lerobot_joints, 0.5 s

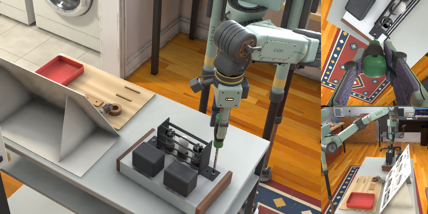R joints -51 112 71 71 74 114 36, 765 123 229, 0 0 -100, -88 -47 0, 31. Torso joints 608. Base. Camera 1631 356 1037, -69 -32 -65, -45 89 4
{"j1.pos": -51.3, "j2.pos": 111.5, "j3.pos": 70.9, "j4.pos": 70.7, "j5.pos": 74.4, "j6.pos": 114.1, "j7.pos": 35.7, "grip.pos": 26, "t1.pos": 607.6, "forward.pos": 0.0, "left.pos": 0.0, "turn_left.pos": 0.0}

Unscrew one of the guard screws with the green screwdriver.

{"j1.pos": -52.2, "j2.pos": 112.0, "j3.pos": 71.4, "j4.pos": 71.6, "j5.pos": 73.4, "j6.pos": 113.3, "j7.pos": 101.7, "grip.pos": 16, "t1.pos": 607.8, "forward.pos": 0.0, "left.pos": 0.2, "turn_left.pos": 0.0}
